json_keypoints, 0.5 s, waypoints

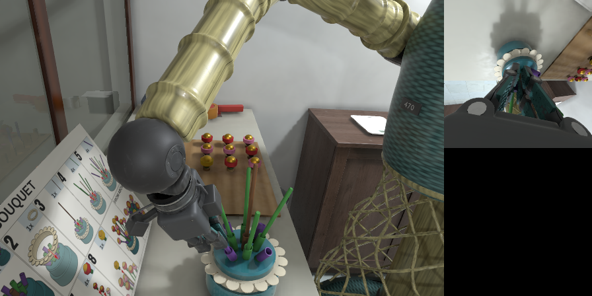R 705 219 951, -40 -30 -87, -7 -93 36, 7. Base. Camera 778 611 1324, -18 -87 -45, -98 17 6
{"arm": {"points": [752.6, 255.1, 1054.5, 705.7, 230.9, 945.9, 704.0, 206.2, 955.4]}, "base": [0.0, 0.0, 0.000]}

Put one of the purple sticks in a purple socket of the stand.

{"arm": {"points": [752.0, 254.0, 1052.9, 705.8, 238.8, 940.8, 702.8, 196.1, 957.2]}}
